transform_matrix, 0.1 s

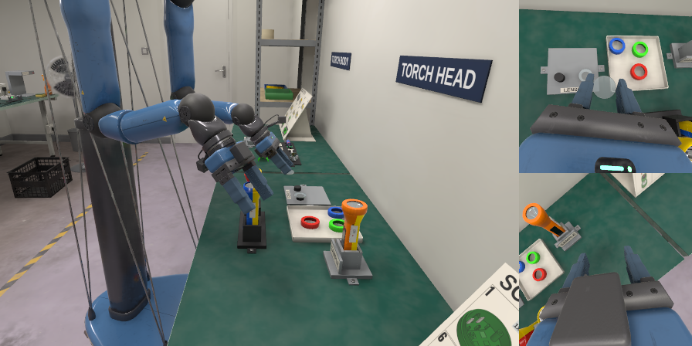R 529 -327 219, 65 -16 -74, -23 -97 0, 66. L 507 97 144, 67 7 -74, 8 -100 -2, 42. Base. Camera 702 -914 511, -26 90 -36, 96 28 2
right matrix: 0.723 -0.234 0.651 0.529 -0.174 -0.972 -0.156 -0.327 0.669 -0.001 -0.743 0.219; gripper: 0.066
left matrix: 0.734 0.082 0.674 0.507 0.048 -0.996 0.069 0.097 0.678 -0.018 -0.735 0.144; gripper: 0.042
base: 0.000 0.000 0.000

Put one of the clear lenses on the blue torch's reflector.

right matrix: 0.723 -0.233 0.651 0.529 -0.174 -0.972 -0.155 -0.327 0.669 -0.001 -0.743 0.219
left matrix: 0.736 -0.015 0.677 0.502 -0.020 -1.000 0.001 0.050 0.677 -0.014 -0.736 0.170; gripper: 0.039
